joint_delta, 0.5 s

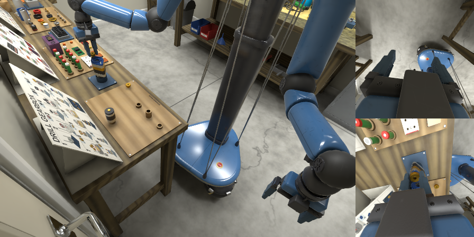R joints 52 20 85 0 -106 53, 376 -588 951, 0 0 -100, -97 26 0, 24. L joints 25 14 90 0 -104 -25, 477 404 923, 0 0 -100, 0 -100 0, 94. Torso joints 788. Base. Camera 832 242 1484, -56 -36 -75, -61 79 7

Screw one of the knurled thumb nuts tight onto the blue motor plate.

R500500499500501908487 L500500499500500500500 B500500500
